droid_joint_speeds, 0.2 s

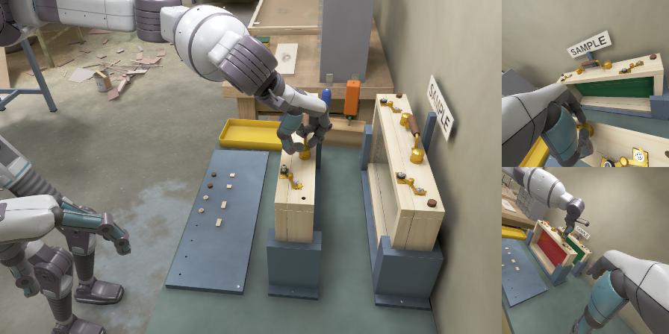R joints 74 99 -54 111 118 -34 -29, 620 -518 346, 25 15 -96, 84 46 29, 119, tips 21 -14 152, 30 130 154, 6 130 155. L joints 108 -1 -82 53 43 -95 93, 931 -112 269, 1 -1 -100, -75 -66 0, 3, tips 24 -41 133, 27 -75 135, 9 -54 93. Torso joints 473. Base. Camera 952 -829 783, -16 77 -62, 99 15 -6

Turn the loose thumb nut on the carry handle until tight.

[0.00, -0.01, -0.01, -0.03, 0.02, -0.01, -0.03, 0.00, 0.000, 0.000, 0.000, 0.000, 0.000, 0.000, 0.000, 0.000, 0.000, -0.07, 0.43, 0.03, 0.61, 0.07, 0.75, -1.17, 0.98, 0.000, 0.000, 0.000, 0.000, 0.000, 0.000, 0.000, 0.000, 0.000, -0.001, 0.000, 0.000, 0.00]
